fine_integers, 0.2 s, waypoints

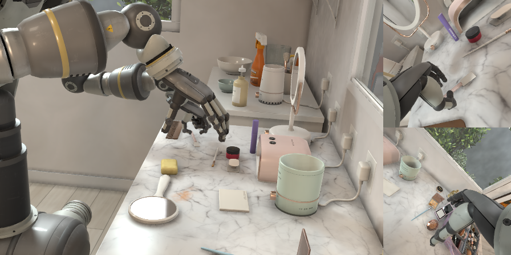R 596 -332 265, 0 0 -100, 100 0 0, 81, tips 13 -10 103, 18 89 104, 3 90 105, -11 90 102, -24 88 86. L 546 291 20, 0 0 -100, -97 -26 0, 13, tips 14 -21 91, 14 -58 92, 5 -36 63, -8 -34 56, -18 -33 50. Camera 663 -1087 545, -9 94 -34, 99 11 5
59591,-33245,26490,-22216,-22207,7,8060,1254,-1036,10329,1774,8899,10427,331,8962,10528,-1054,8990,10218,-2367,8784,8576,54618,29138,1957,-24893,19161,40,1316,1389,-2126,9085,1413,-5761,9159,516,-3643,6270,-848,-3375,5577,-1836,-3294,5047

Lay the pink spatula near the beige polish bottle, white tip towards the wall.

59591,-33240,26482,-22210,-22208,11,8060,1252,-1034,10329,1776,8898,10428,329,8961,10529,-1056,8989,10218,-2368,8783,8577,54612,29149,393,-24897,19165,47,1328,1393,-2118,9087,1374,-5766,9158,516,-3647,6283,-851,-3329,5501,-1819,-3293,5058
